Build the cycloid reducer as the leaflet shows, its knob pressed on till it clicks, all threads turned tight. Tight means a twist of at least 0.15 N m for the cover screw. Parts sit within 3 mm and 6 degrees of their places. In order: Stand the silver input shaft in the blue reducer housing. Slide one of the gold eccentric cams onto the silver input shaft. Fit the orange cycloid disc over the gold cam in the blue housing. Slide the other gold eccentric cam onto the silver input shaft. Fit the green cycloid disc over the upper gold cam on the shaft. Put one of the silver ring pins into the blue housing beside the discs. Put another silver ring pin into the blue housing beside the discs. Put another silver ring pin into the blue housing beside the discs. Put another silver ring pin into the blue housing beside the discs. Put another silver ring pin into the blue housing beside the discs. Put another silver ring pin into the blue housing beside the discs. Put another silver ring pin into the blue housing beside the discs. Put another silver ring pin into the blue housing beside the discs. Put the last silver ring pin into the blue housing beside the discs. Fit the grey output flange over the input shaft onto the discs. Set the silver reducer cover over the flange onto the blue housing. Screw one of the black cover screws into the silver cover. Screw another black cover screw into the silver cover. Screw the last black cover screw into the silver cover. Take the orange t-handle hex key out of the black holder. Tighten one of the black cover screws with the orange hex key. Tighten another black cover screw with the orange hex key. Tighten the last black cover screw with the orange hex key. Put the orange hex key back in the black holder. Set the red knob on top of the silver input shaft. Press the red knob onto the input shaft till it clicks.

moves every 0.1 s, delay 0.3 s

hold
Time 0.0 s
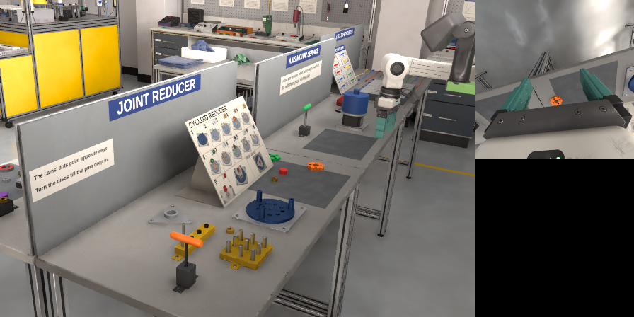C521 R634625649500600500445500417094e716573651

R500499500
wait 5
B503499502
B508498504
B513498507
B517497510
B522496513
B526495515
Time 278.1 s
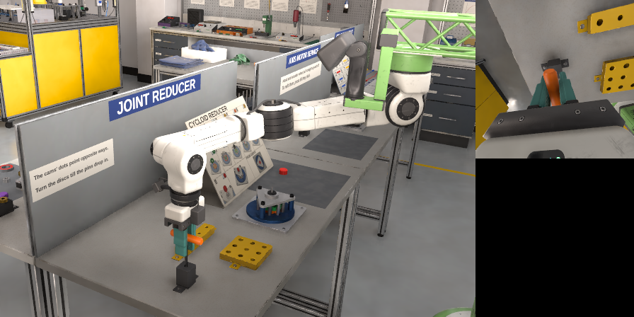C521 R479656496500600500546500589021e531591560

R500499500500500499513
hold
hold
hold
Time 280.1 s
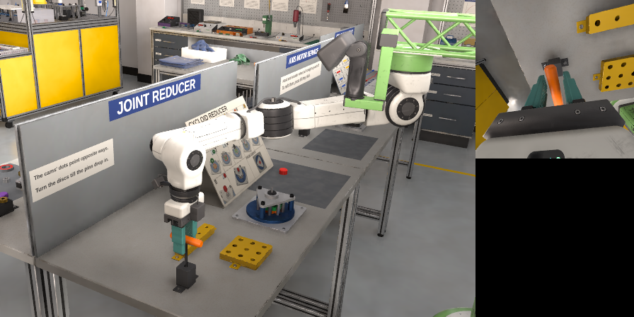C521 R479651496500600500546500589034e531590560

R509483524
R515492539
R519498549500499500500e491506564
R521501553
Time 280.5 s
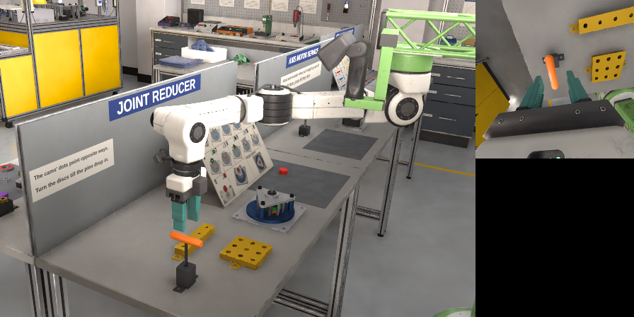C521 R480637498500600500545500589048e530582563

R521502554
R521502554
R521505553501499499500
R521505553e512510553
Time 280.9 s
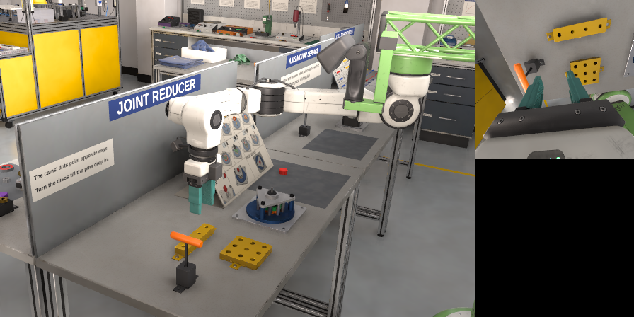C521 R488636518499600500545501590048e527583588

R521505553e516510554
R520505554
R520506553
R521506553
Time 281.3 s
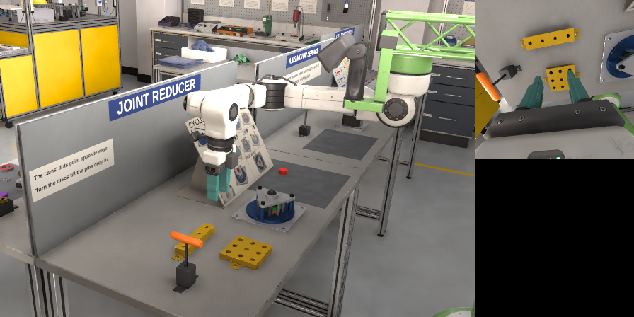C521 R497637540499600500544500590048e531585612

R521506553500499499500
R520506553
R520506553
R521507553
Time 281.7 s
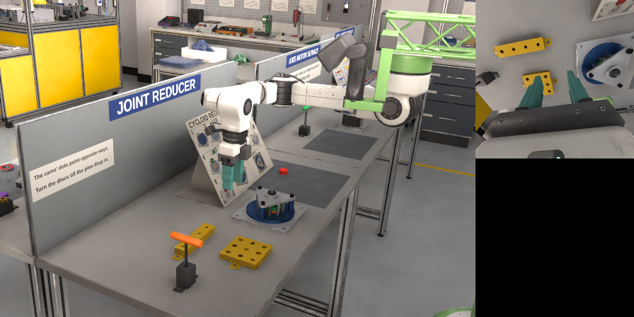C521 R506640562499600500544500590048e541588633

R521507552e541507540
R520507552e543509536
R520507552
R520507553500499500500
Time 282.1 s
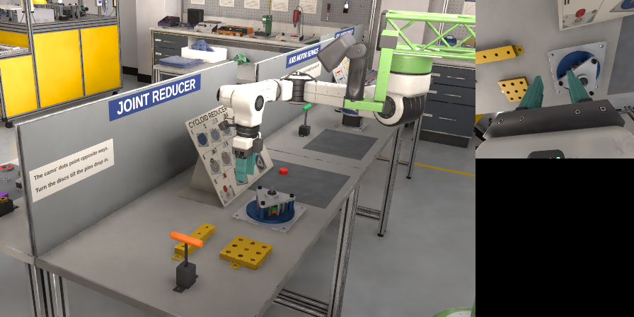C521 R515643584500600500543500590048e556590652

R520507553
R520507553
R520508552
R520509552
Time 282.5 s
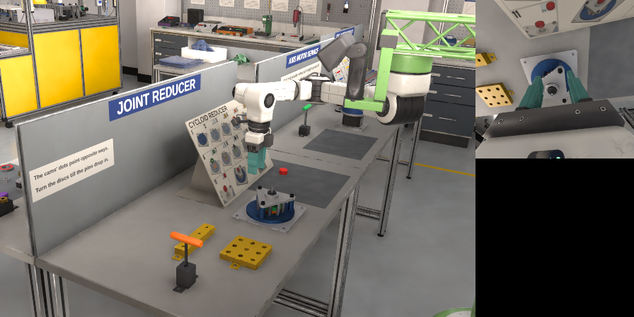C521 R524646605500600500542500591048e575593666

R520509552
R520509552501499500500
R520509552e546503507
R520509552e544505504
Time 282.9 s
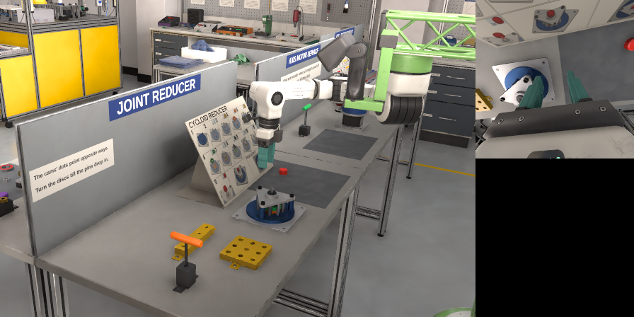C521 R533649627500600499542501591048e597593675

R520510552
R520511552
R520513551500499500500
R519514549
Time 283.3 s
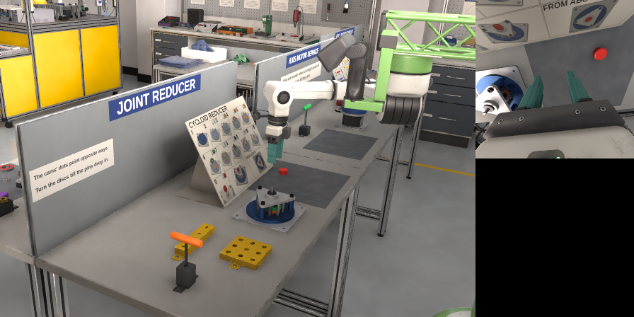C521 R541653648500600500541500591048e617595677

R516516541
R512517531501499500500
R506516517
R502513506
